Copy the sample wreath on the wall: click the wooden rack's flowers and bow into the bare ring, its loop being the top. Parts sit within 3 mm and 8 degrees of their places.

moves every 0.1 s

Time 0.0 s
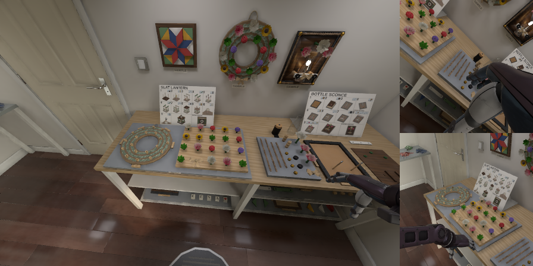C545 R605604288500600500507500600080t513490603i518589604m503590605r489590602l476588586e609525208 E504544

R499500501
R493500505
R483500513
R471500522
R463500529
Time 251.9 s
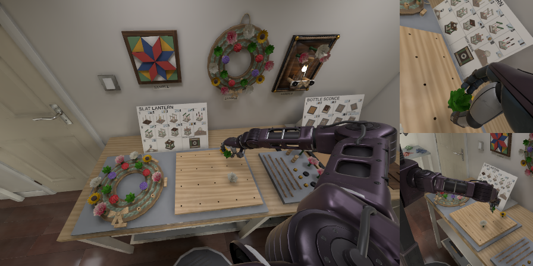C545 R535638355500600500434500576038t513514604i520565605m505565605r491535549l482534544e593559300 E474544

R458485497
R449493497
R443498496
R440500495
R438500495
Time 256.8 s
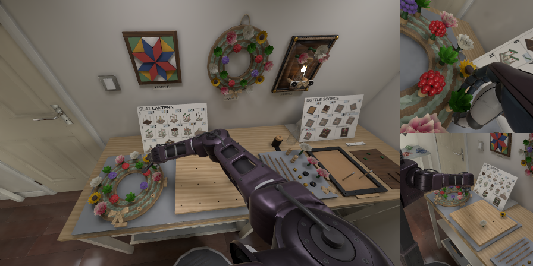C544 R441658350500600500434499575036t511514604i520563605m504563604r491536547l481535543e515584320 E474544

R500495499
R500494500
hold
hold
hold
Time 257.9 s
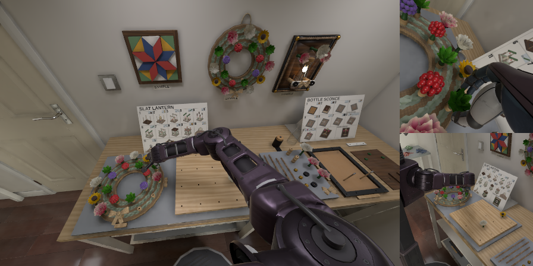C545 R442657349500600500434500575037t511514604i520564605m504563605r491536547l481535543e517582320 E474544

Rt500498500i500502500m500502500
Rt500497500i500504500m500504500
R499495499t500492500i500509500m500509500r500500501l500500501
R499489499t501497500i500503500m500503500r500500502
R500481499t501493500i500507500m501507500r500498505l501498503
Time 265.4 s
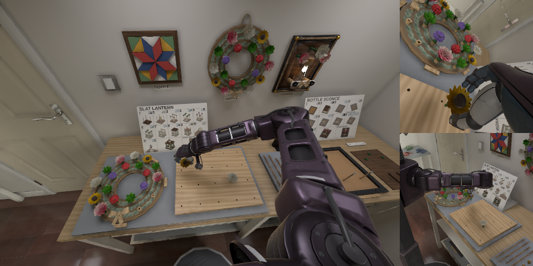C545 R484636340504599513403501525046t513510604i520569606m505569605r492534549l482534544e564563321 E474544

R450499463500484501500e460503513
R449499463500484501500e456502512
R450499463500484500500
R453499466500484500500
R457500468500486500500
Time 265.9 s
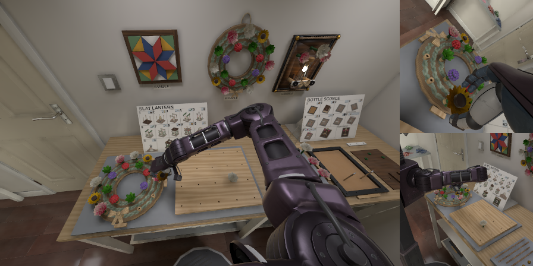C545 R458636322500599514400500496046t513510604i520569606m505569605r492534549l482534544e544564326 E474544

R462505472500488501500
R468511476500490500500
R475519482500492500500
R483524487500494500500
R491524492
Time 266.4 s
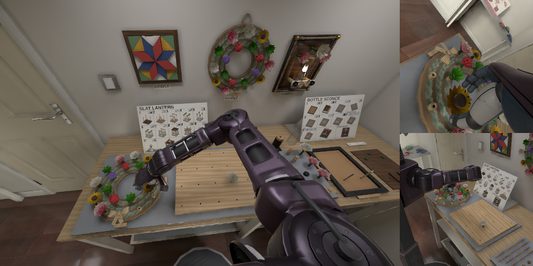C545 R446643313498599513402501482046t513510604i520569606m505569605r492534549l482534544e528569326 E474544

R496520496
R499511498
Rt499507499r500501499
hold
hold
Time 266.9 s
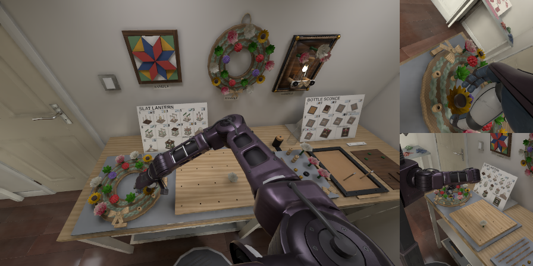C545 R445647312498599513402500482046t512510604i520569606m505569605r492535549l482534544e526573325 E474544

R499508499
R499516500
R500518500
R500513500t501507500
R500510499
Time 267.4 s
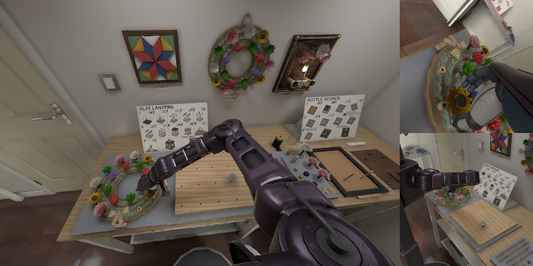C545 R445654313498599513402500482046t512510604i520569606m505569605r492535549l482534544e526577324 E474544

R499508499e497503498
R499505499e498501499
Re499501499
hold
hold
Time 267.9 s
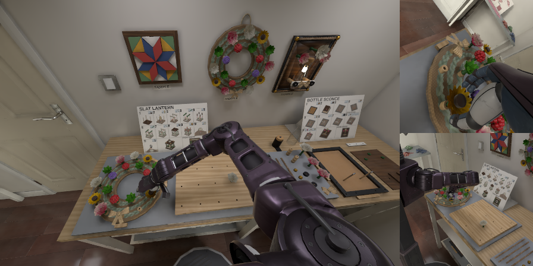C545 R445656313498599513402500482046t512510604i520569606m505569605r492535549l482534544e525579323 E474544

hold
R499502498t502514498i499493499m500494498
R499504498t503523496i499488498m500489497
R499505498t503528494i499486498m500487497l500501499
R499505499t502529494i499485498m500487497r500501499
R499507499t502529493
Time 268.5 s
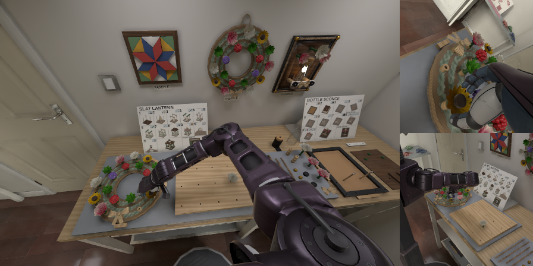C545 R445657313497599513402500482044t512510604i520567605m505567605r492536548l482535544e525580323 E474544

R500510498
R500512498r500500499l500500499
R500513499
R500512499
hold
hold
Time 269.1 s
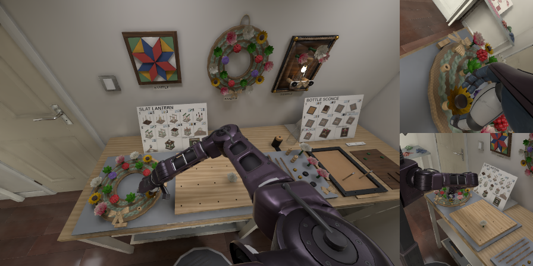C545 R444658313497599514402499482044t511509604i520567605m505566604r492536547l481535543e524581323 E474544

R500503499
R500495499
R499495499
R499496498
hold
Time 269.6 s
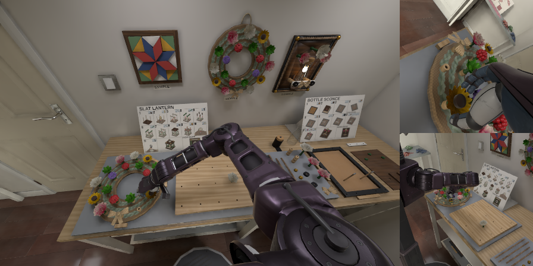C545 R445657312498599513402500482044t512510604i520567605m505567605r492536547l481535543e525580322 E474544

hold
R500498499
Rt501526495i499487498
R500500499t500512499i499494500m500495499
R500502499t500499500i500501500m500501500
R500503498t500498500i500503500m500503500
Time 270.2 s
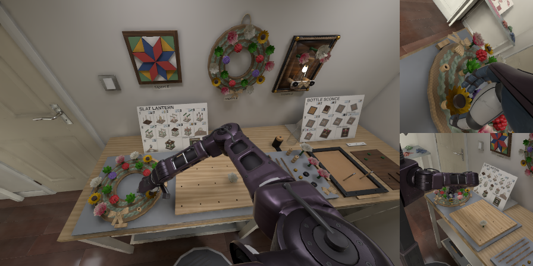C545 R445657312497599513402500482047t512509605i520569606m505568605r492536547l481535543e525580322 E474544

R499501498t500496500i500505500m500505500
R499497499t501491499i500509500m500509500r500499502l500500501
R499492499t501493500i500505500m500506501r500498505l501498504
R500483499t501497500m500503500r500500504l500499503e502486505
R502474499t500501500r500500502l501499505e505479507
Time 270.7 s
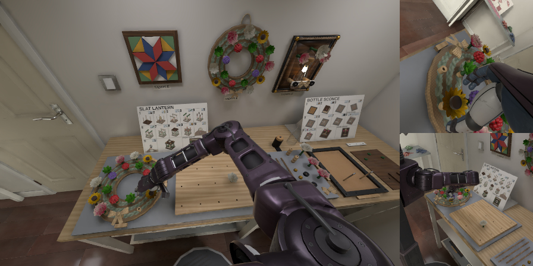C545 R445655312498599513402500482062t513501604i520576606m505576605r492534551l482533546e525578323 E474544

R511469501r500500502
R523471503499500500500r499500503l500499503
R537480506r500500502
R549490509498500500500r500500502l500500501
R557497511498500499500
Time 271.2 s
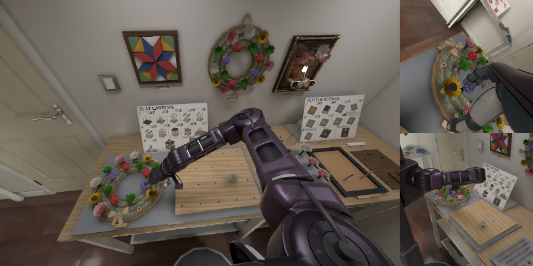C545 R460644316497599512402500482060t513503604i520576606m505576605r492535554l482533550e539568326 E474544

R561500511497499499500
R562500511497499499500r500499501
R562500512497500499500e549479489
R561500512e549487484
R562501512497500499500e556494477
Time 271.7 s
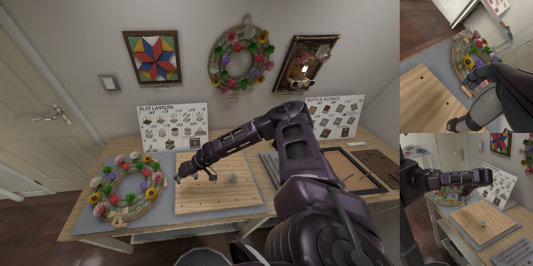C545 R490643321498600508402500482060t513503604i520576606m505576605r492534556l482533550e563560322 E474544

R562501511497500499500e555504471
R563500511497500499500e554506466
R563500512498499499500
R563500512498499499500
R560500511497499499500
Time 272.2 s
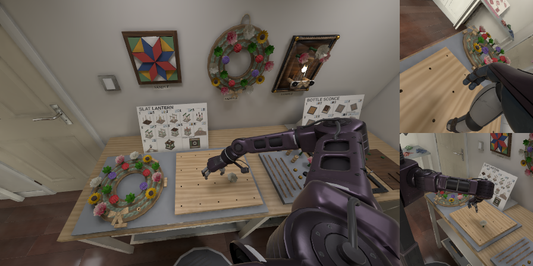C545 R520644327499600503402499481060t513503604i520576606m505576605r492534556l482533550e587562306 E474544

R558500511497500499500
R551502510
R544505509499500499500
R529509506
R516513504499500499500
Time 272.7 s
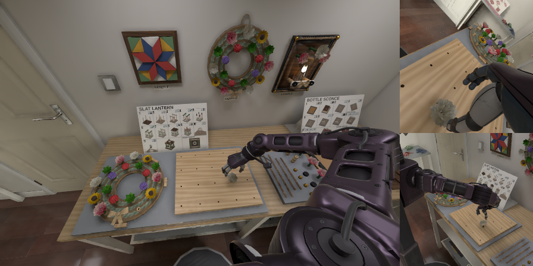C545 R541646331499600501402499481060t513503604i520576606m505576605r492534556l482533550e595562297 E474544

R506512501
hold
hold
hold
R499513499
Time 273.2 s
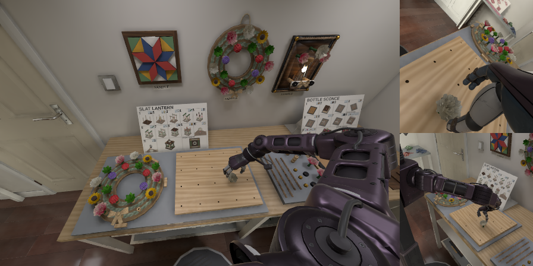C545 R542649332500600500402500481060t513503604i520576606m505576605r492534556l482533550e595563298 E474544

R499525500t500506500i500496500m500495500
R499529500
R499520500i500496500
R499511499t500504500
Rt500507500i499497500m500497500r500500498l500500498
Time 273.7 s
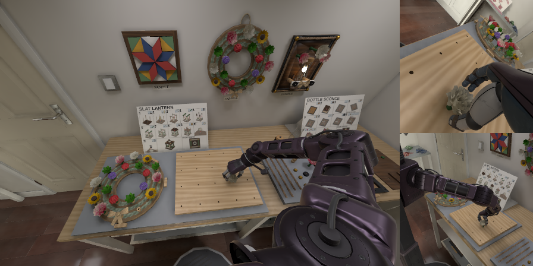C545 R542659332500600500402500481050t513509604i520571606m505571605r492534556l482533550e591567301 E474544

Rt500500501i500499500m500499500r499500500l501500500
Rt500500501l500500501
Rt500505500i500498500m500498500l500500501
Rt500508499i500497500m500497500r501500498l500500498
hold
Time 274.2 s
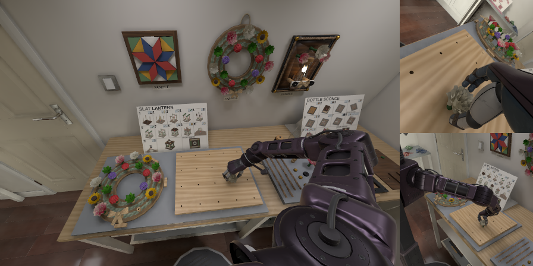C545 R542659332500600500402500481047t512510605i520570606m505570605r491534555l482533549e591567301 E474544

Ri500496500m500496500r500500497
Rl501501498
Rr500500498
Rt501507500r500500498l500500498
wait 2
R499499500r500501499l500501499
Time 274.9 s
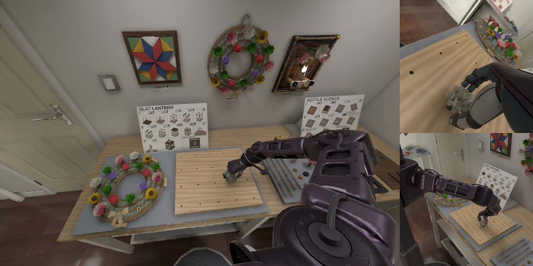C545 R542659332500600500402500481047t513510605i520570606m505570605r492533551l482533546e591567301 E474544

hold
hold
R499488500
R499475500i499497500r500501499e508486494
R499462499
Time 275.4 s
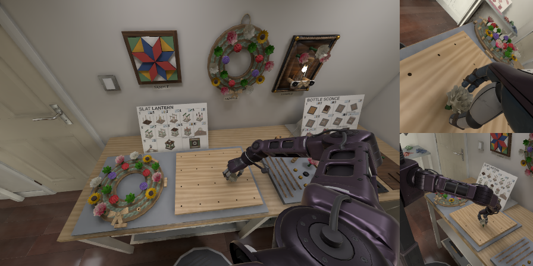C545 R542655332500600500402500481047t513510605i520570606m505570605r492535550l482534545e592565300 E474544

R498457498
R493457497
R485460495
R473470491
R462480489
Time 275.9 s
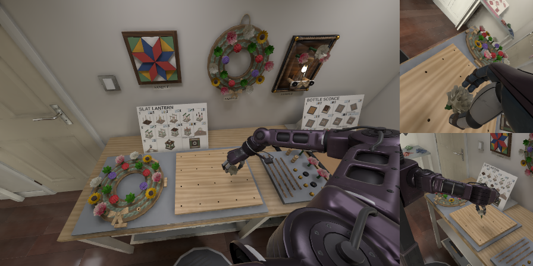C545 R537636330500600500402500481047t513510605i520570606m505570605r492535549l482534545e597559295 E474544

R452491486
R446497484
R442499481e475499529
R440499480
R440499481
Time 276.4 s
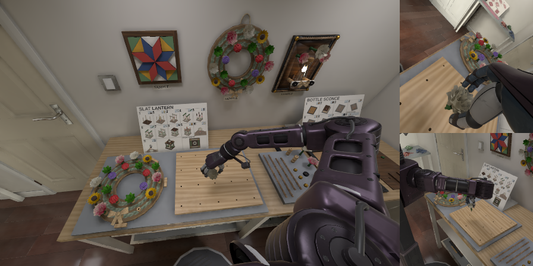C545 R512634323500600500402500481047t513510605i520570606m505570605r492535549l482534545e588559306 E474544

R440500481
R440500480
R440499480t499506499m500496499
R440499480
R440499481e445506522
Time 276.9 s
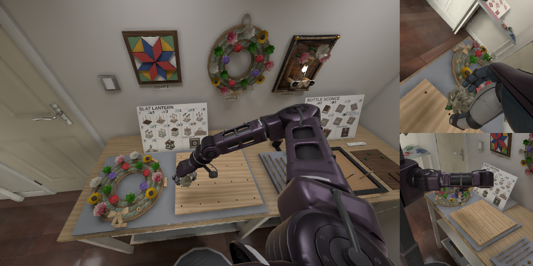C545 R484634314500600500402500481047t512510604i520570606m505569605r492535549l482534545e566561321 E474544

R441500481
R441500481
R441500481
R442499481
R444499482
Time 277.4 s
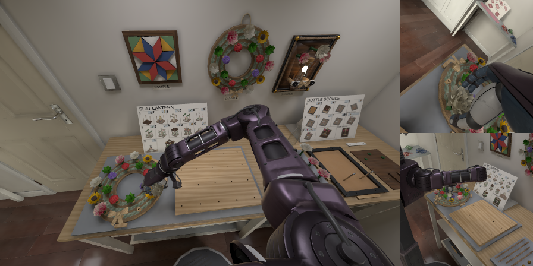C545 R459634306500600500402500481047t512510604i520570606m505569605r492535549l482534545e539566326 E474544

R449501483
R455505486e454509494
R462510487e460511492
R471518490t501507500e469515491
R480524493e479518491
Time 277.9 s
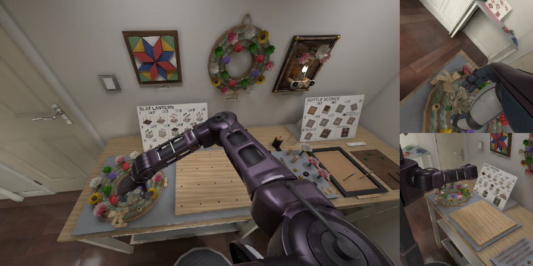C545 R436637299500600500402500481047t512510604i520570606m505569605r492535549l482534545e518571324 E474544

R489525496
R495520498
R499512499
hold
hold
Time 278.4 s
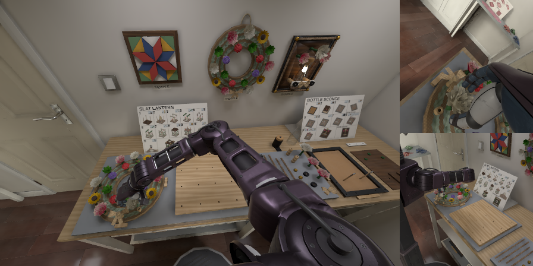C545 R433646298500600500402500481047t512510605i520570606m505569605r492535549l482534545e515577321 E474544

hold
R500508498
R500515497
R500517497
R500513498
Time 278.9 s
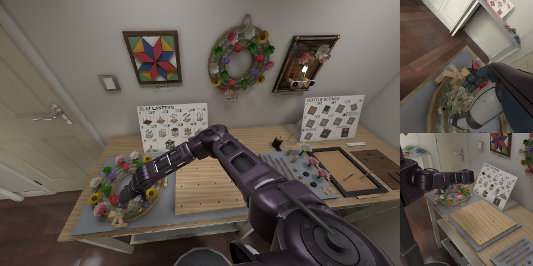C545 R433650298500600500402500481047t512510605i520570606m505569605r492535549l482534545e514580320 E474544

R499510499
R500509499
R500506498
hold
hold
hold
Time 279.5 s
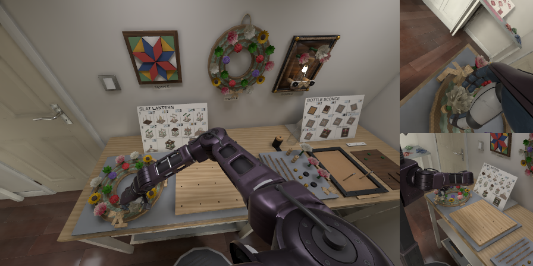C545 R433654298500600500402500481047t512510605i520570606m505569605r492535549l482534545e514582319 E474544

R499501500t501514498i500494499m500494498
R499503500t501523496i500489499m500489498
R499505500t502528494i499487498m500487497r500500499l500500499
R499506499t502528493i499485498m500486497r500501498l500501499
R499507499t502528493l500501499
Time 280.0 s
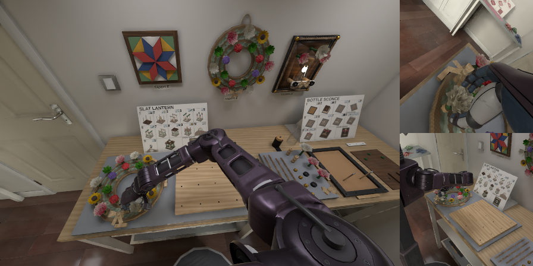C545 R433655298500600500402500482044t512511605i521568605m505568605r492536548l482535544e514583319 E474544

R499509499t502529493
R500512499l500500499
R500513498
R500512499
hold
hold
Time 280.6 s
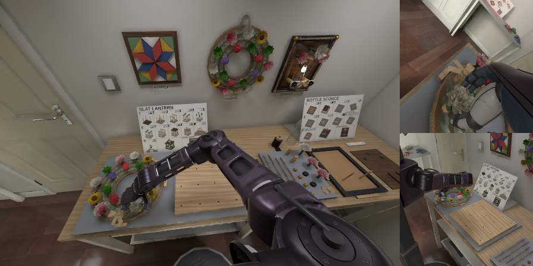C545 R432656299499600500402499482045t512510604i521567605m505567604r492536547l481535543e512584319 E474544

R500503499
R500495499
R499495499
R499496499
hold
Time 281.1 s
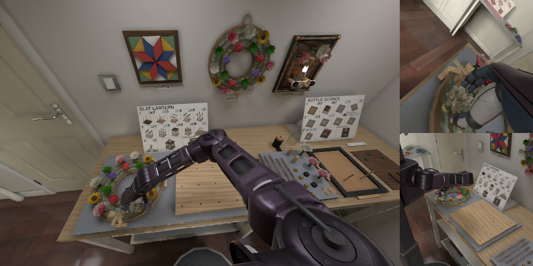C545 R433655298500600500402500482044t512511605i521568605m505568605r492536547l481535543e514583319 E474544

R500497499
hold
hold
R500501498t502526494i498487498m500488497
R500503498t501512498i499494499m500495499
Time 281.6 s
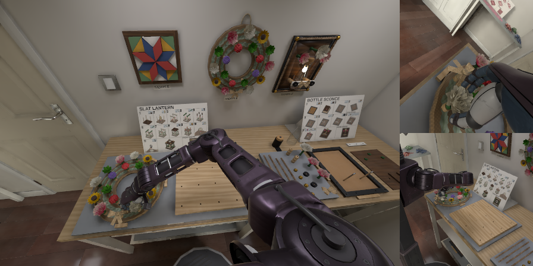C545 R433655298500600500402500482044t512511605i521568605m505568605r492536547l481535543e514583319 E474544

Rt500499500i500501500m500501500
R499499499t500498500i500503500m500503500
R500495499t500496500i500505500m500504500
R500490499t500492499i500508500m500509500r500500501l500500501e500490504
R500480499i500505500m500505500r500500503l501498504
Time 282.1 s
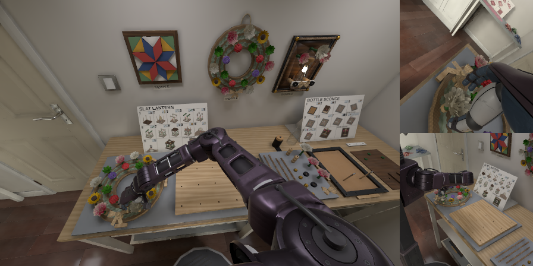C545 R433653298500600500402500481059t512503604i521575605m505575605r492536548l481535543e514582319 E474544

R500471499t500497500r500499503l500499503
R500462499r500498505l501499505
R502457500i499499500r500499503
R511458503t501501500r500500503l501499503
R522464506r500500502
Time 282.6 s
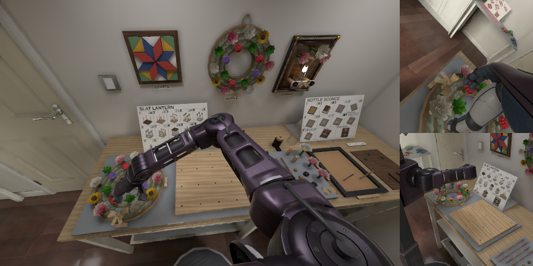C545 R435634299500600500402500482060t513502604i520575605m505576605r492535553l482533549e517571324 E474544

R535477510t500501500
R544488514r500500501e544485508
R552496517r500500501e552488505
R557499519e556488501
R560500520r500499501e560487497
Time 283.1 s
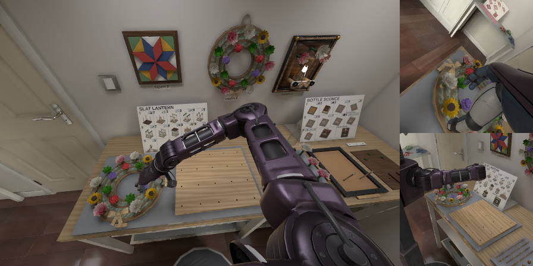C545 R458630307499600500402500482060t512503604i520575605m505576605r492534555l482533550e539564327 E474544

R560500519
R558500518
R555500518
R548500516
R540500513
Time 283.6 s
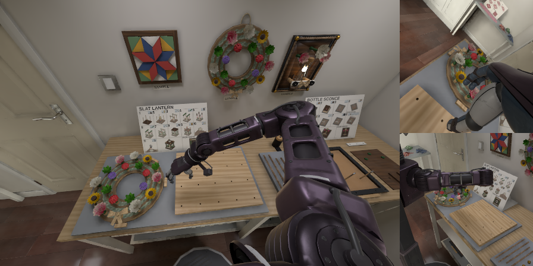C545 R484630316499600500402499482060t512503604i520575605m505576605r492533556l482533550e565559321 E474544

R530500509
R521500507
R511500504
hold
hold
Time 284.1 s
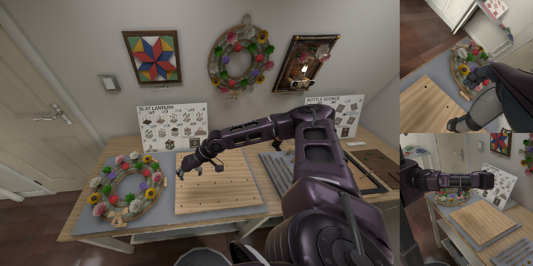C545 R492630318500600500402500481060t512503604i520575605m505576605r492533556l482533550e574559317 E474544

hold
hold
hold
hold
hold
